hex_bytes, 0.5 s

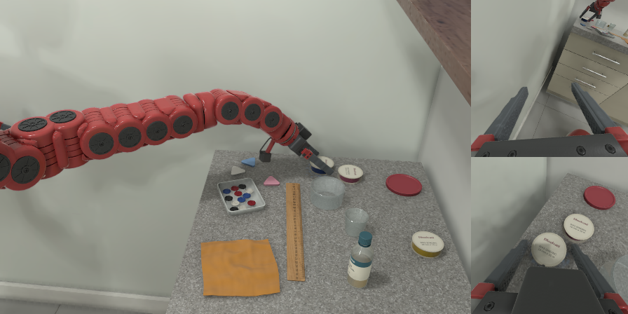R 228 672 1023, 69 70 19, 27 0 -96, 80. L -625 689 1177, 90 44 5, 22 -34 -91, 80. Camera 696, 0 54 84, 100 0 0

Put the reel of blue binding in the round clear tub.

8018068047F97FA7FF44D803804807800800800000
